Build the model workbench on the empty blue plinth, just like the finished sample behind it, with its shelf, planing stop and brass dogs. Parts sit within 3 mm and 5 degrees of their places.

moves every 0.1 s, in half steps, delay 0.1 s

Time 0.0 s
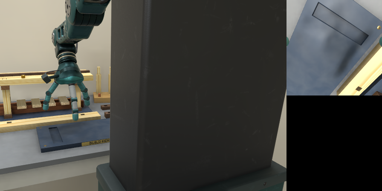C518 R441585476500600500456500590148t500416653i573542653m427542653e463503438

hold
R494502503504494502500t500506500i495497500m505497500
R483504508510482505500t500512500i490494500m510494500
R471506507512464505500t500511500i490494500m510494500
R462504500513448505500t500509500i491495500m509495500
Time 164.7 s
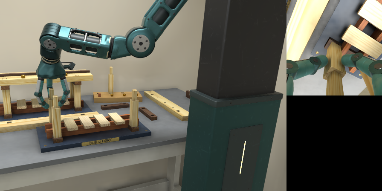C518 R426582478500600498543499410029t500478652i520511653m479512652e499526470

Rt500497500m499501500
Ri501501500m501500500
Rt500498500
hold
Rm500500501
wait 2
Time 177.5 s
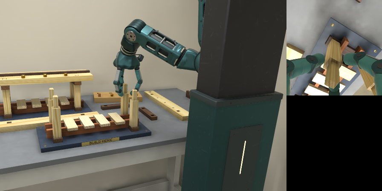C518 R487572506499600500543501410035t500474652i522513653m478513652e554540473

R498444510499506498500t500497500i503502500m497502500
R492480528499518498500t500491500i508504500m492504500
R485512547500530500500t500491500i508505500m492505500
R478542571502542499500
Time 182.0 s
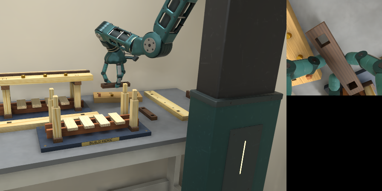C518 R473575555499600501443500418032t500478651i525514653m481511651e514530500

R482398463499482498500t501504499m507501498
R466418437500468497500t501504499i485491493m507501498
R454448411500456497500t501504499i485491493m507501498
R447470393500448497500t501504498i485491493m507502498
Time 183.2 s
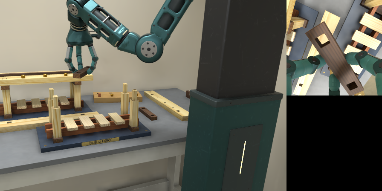C518 R443557496505600503542501409032t500477651i525514653m480511651e506531477

R444502387496444498500t501504498i485490493m507502498
R445502392497444497500t501504499i485490493m507502498
R451500405497452497500t501504499i485490493m507502498
R460502421496460498500t501504499i485490493m507502498
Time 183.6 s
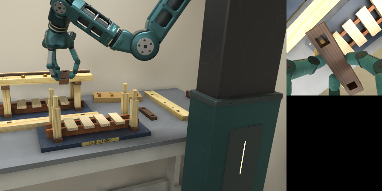C518 R432557473506600504573498432032t500477651i525514653m480511651e501527469

R475514448497474500500i485490493m507502498
R488526473498486501500t501504498i485490493m507502498
R495528491i485490493m507502499
R499524498i485490493m507502499
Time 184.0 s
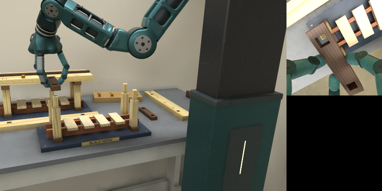C518 R429561466506600504582497442032t500478651i525514653m480511651e500526466

R501514502t501504499i485490493m507502499
Rt501504499i485490493m507502498
Rt501504499i485490493m508502498
Rt501504499i485490493m508502498
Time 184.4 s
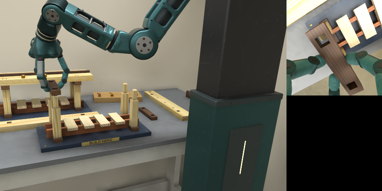C518 R429563466506600503582497442032t500477652i525514653m480511651e501527466

R500500500t501504498i485490493m507502498
R500504503497498503500t501504498i485490493m507502498
R500508503495498504500t501504498i485490493m507502498
R501508502495500504500t501504499i485490493m507502498
R501506502t501504499i485490493m507502498
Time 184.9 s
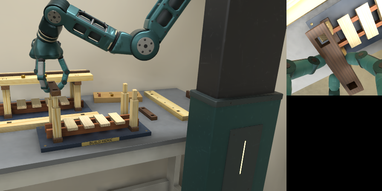C518 R429565466503600501582498443032t500477651i525514653m480511651e502528467

Rt501504499i485490493m507502498
R500504500t501504498i485490493m507502498
R500506500t501504498i485490493m507502498
R500506500t501504498i485490493m507502498
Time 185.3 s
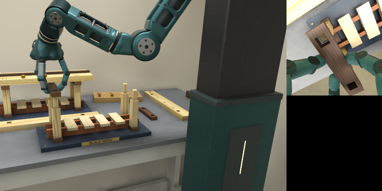C518 R428566466503600501582498443032t500478651i525514653m480511651e503528467

R500506500t501504499i485490493m507502498
R500508500t501504499i485490493m507502498
R500512500t501504499i485490493m507502498
R500512500t501504498i485490493m507502498
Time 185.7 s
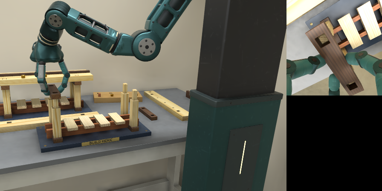C518 R428567466504600501582497443032t500477652i525514653m480511651e503528467

R500510500t501504498i485490493m507502498
R501510502t501504498i485490493m507502498
R501512502t501504499i485490493m507502499
R500512500t501504499i485490493m507502499
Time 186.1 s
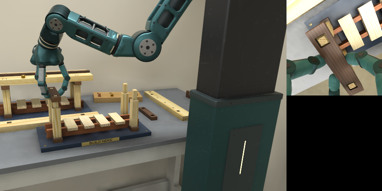C518 R429570466504600501582497443032t500477651i525514653m480511651e504529468

R500510500t501504499i485490493m507502499
R502510499t501504498i485490493m508502498
R502512499t501504498i485490493m508502498
R500512500i485490493m508502498
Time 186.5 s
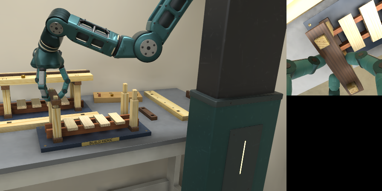C518 R429572466504600501582497443032t500478651i525514653m480511652e504529468

R500510500t501504499i485490493m508502498
R501510502t501504499i485490493m508502498
R501508502t501504499i485490493m508502498
R500506500i485490493m508502498
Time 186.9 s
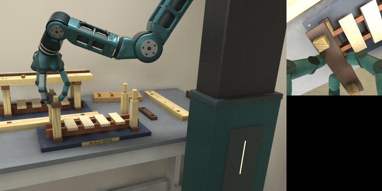C518 R429574466504600501582497443032t500477652i525514653m480511652e505529468

R500504500t501504498i485490493m508502498
Rt501504498i485490493m508502498
Ri485490493m508502498
Rt501504499i485490493m508502498
Rt501503499i488492495m505501498
Rt500501500i496497499m502500500
Rt500499500i501500500m499500500
Rt500498500m499501500
Rt500498500i501501500m498501500
Rt500497500i501501500m497502500
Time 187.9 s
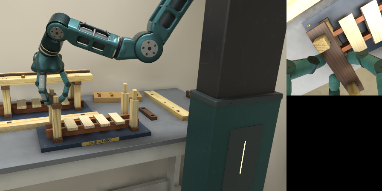C518 R429575466503600501582498443036t500476652i527515653m479512651e505529468

Rt500494500i504502499m494504500
Rt500493500m493504500
Rt500495501i501501500m495503501
Rt500497501i499500500
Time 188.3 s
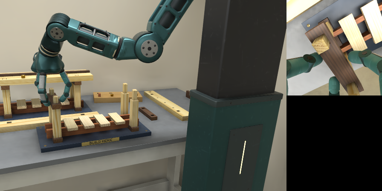C518 R429575466503600501582498443049t500468652i529517653m472516652e505529468

hold
hold
R500484500
R501464502
R506446508500502500500
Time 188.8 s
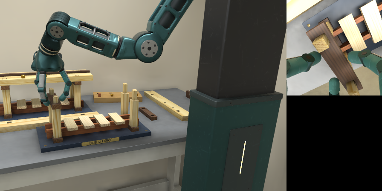C518 R429572466503600501582498443049t500468653i529517653m472516652e504529468

R518438519502506499500t500497500i502501500m498501500
R539446540502514499500m497502500
R558462563500520500500t500497500
R575482580500524500500m499501500
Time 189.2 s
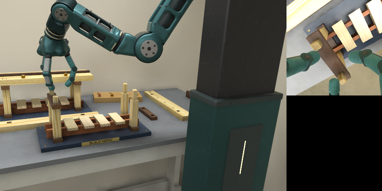C518 R436561474503600501576498436053t500465653i530518653m469518653e507531470

R581496586502526499500
R583504587502528499500
R582506588502528499500
R578504583502526499500
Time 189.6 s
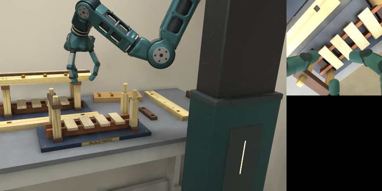C518 R453561492503600500562499422054t500464653i531518653m469518653e520536476

R570504574502524499500
R556514557502518499500
R538524539502514499500
R520530520
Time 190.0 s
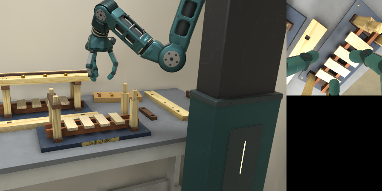C518 R465563504503600500551499414054t500464653i531518653m469518653e529538479

R508530509
R501520502502500499500
R500508500
hold
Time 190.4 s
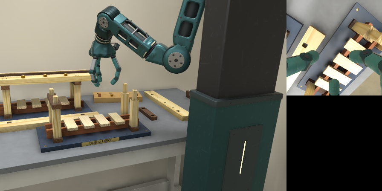C518 R466567505504600501550499413054t500464653i531518653m469518653e531539478

hold
B497500504
B489500516
B477499534
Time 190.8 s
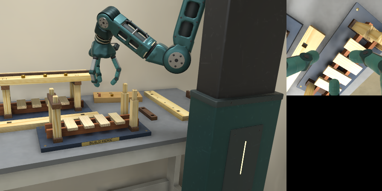C518 R466568504504600501551499414054t500464653i531518653m469518653e532539477

R499498493 B465498553
B456497567
B450496574
B448496577
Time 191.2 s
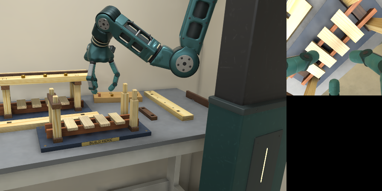C518 R468568473503600501564499423054t500464653i531518653m469518653e537539458

B449496574
R502500504 B455496566
B463497554
B474498537
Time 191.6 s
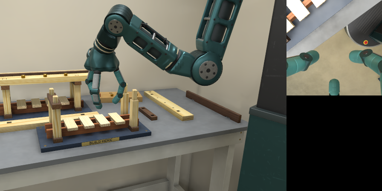C518 R476567440503600502577499437054t500464653i531518653m469518653e546539438

B487498518
R496502508
R495502510
hold
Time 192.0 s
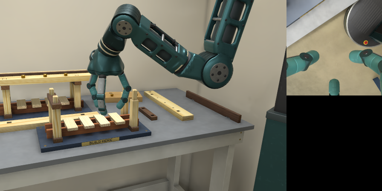C518 R478567435503600502580499439054t500464653i531518653m469518653e548539435

hold
hold
hold
hold
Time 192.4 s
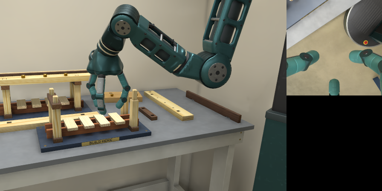C518 R478567435503600502579499439054t500464653i531518653m469518653e548539435

hold
hold
hold
R503484503500502500500t500501500i499499500 B500500500
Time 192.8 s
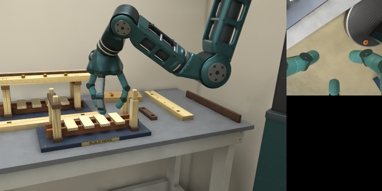C518 R478568435503600502579499439054t500464653i531518653m469518653e548539435

R507468515500504500500t500502499i497498499m503498499
R516468543500512500500i498499499m502499499
R526480574500520500500t500500499i500500499m501500500
R534492600501530502500t500498501i502501501m498501501
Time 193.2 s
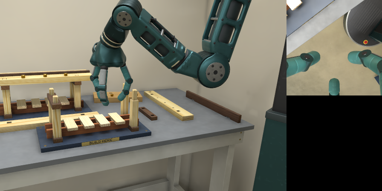C518 R482562446502600501572499431051t500466652i529517652m471517652e548539437

R540498618501534502500i502501501
R543502623501534502500
R543502623501536502500
R543502623502536499500
